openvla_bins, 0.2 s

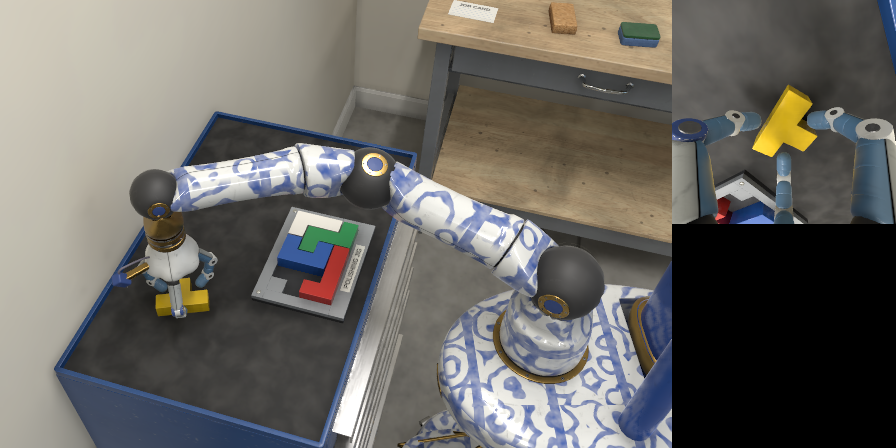R -268 122 1248, -1 66 75, -15 -74 65, 57, tips 0 -36 138, 32 18 139, -32 18 139. Base. Camera 1053, 1 -66 -75

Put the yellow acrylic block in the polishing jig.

127 131 132 128 128 128 103 128 128 128 128 128 128 128 128 128 128 128 128
